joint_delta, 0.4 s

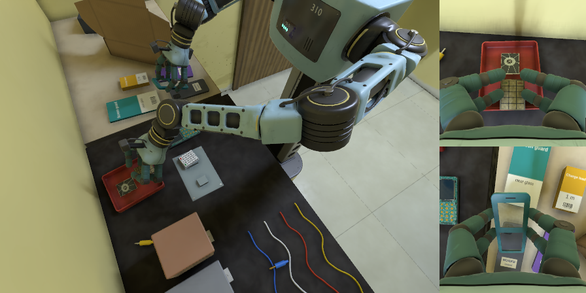R joints 42 37 -43 122 39 -100 137, 496 -141 77, 47 6 -88, 13 -99 0, 46, tips 19 -33 130, 19 29 131, -19 28 131, -19 -33 131. L joints 95 19 -115 72 -123 51 -13, 697 107 45, 68 4 -73, 6 -100 0, 17, tips 19 17 107, 19 -17 107, -19 -21 109, -19 21 110. Torso joints 707. Base. Camera 622 405 597, -27 -42 -87, -88 48 4

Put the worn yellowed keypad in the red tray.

R500500500500500500500485t500530491i500454474m500455474r500546480 L466485492461475470508499t500500500i500501501m500504497r500495497 B500500500
